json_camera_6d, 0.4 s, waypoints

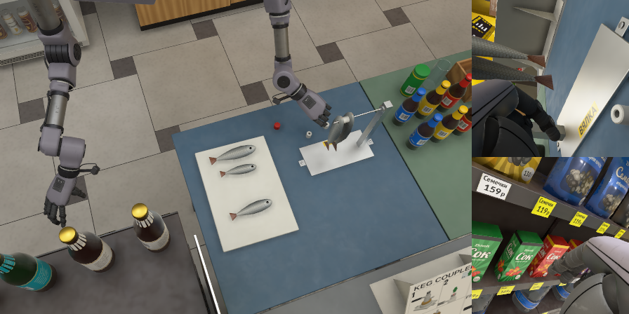R -546 173 1330, -5 61 79, -43 71 -56, 96, tips 15 -12 123, 26 105 124, 5 106 125, -16 106 122, -40 102 103. L 319 -146 1474, 61 20 76, -43 -72 54, 21, tips 15 -21 125, 23 -71 126, 5 -44 74, -11 -41 66, -27 -38 59. Base. Camera 1340, 3 -42 -91
{"right": {"position": [-0.546, 0.173, 1.330], "rotation": [0.903, 0.366, -0.226, -0.427, 0.706, -0.565], "gripper": 0.096, "thumb": [0.015, -0.012, 0.123], "index": [0.026, 0.105, 0.124], "middle": [0.005, 0.106, 0.125], "ring": [-0.016, 0.106, 0.122], "little": [-0.040, 0.102, 0.103]}, "left": {"position": [0.319, -0.146, 1.474], "rotation": [-0.663, 0.659, 0.355, -0.431, -0.724, 0.539], "gripper": 0.021, "thumb": [0.015, -0.021, 0.125], "index": [0.023, -0.071, 0.126], "middle": [0.005, -0.044, 0.074], "ring": [-0.011, -0.041, 0.066], "little": [-0.027, -0.038, 0.059]}, "base": [0.000, 0.000, 0.000]}

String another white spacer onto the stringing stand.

{"right": {"position": [-0.546, 0.174, 1.329], "rotation": [0.903, 0.366, -0.226, -0.427, 0.706, -0.565], "gripper": 0.096, "thumb": [0.015, -0.012, 0.123], "index": [0.026, 0.105, 0.124], "middle": [0.005, 0.106, 0.125], "ring": [-0.016, 0.106, 0.122], "little": [-0.040, 0.102, 0.103]}, "left": {"position": [0.337, -0.140, 1.492], "rotation": [-0.725, 0.640, 0.255, -0.482, -0.736, 0.476], "gripper": 0.022, "thumb": [0.015, -0.021, 0.125], "index": [0.023, -0.073, 0.125], "middle": [0.005, -0.044, 0.074], "ring": [-0.011, -0.041, 0.066], "little": [-0.027, -0.038, 0.059]}, "base": [0.000, 0.000, 0.000]}
